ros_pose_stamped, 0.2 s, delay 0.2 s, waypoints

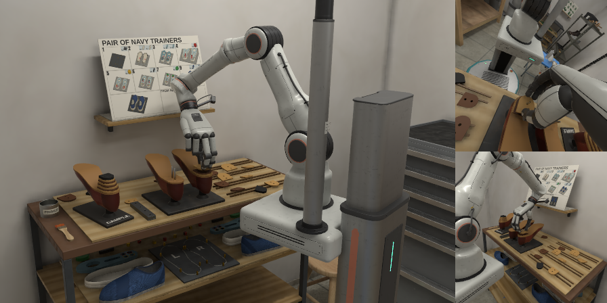R 487 29 161, 0 0 -100, -92 39 0, 35, tips 22 39 176, 33 94 177, 9 98 178, -14 61 80, -31 60 73. Base. Camera -719 1252 717, 64 -72 -29, -75 -67 0
pose: {position: {x: 0.4867, y: 0.0286, z: 0.1611}, orientation: {x: -0.552, y: 0.834, z: 0.000, w: 0.000}}
gripper: {position: 0.0354}
thumb: {thumb_x: 0.0220, thumb_y: 0.0390, thumb_z: 0.1755}
index: {index_x: 0.0334, index_y: 0.0937, index_z: 0.1767}
middle: {middle_x: 0.0087, middle_y: 0.0978, middle_z: 0.1781}
ring: {ring_x: -0.0144, ring_y: 0.0608, ring_z: 0.0796}
little: {little_x: -0.0315, little_y: 0.0597, little_z: 0.0725}
base: {forward: 0.0000, left: 0.0000, turn_left: 0.000}

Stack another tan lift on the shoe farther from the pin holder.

pose: {position: {x: 0.4860, y: 0.0287, z: 0.1515}, orientation: {x: -0.555, y: 0.832, z: 0.000, w: -0.002}}
gripper: {position: 0.0370}
thumb: {thumb_x: 0.0218, thumb_y: 0.0379, thumb_z: 0.1755}
index: {index_x: 0.0334, index_y: 0.0952, index_z: 0.1767}
middle: {middle_x: 0.0087, middle_y: 0.0994, middle_z: 0.1780}
ring: {ring_x: -0.0149, ring_y: 0.0606, ring_z: 0.0798}
little: {little_x: -0.0309, little_y: 0.0594, little_z: 0.0729}
base: {forward: 0.0001, left: 0.0001, turn_left: 0.000}
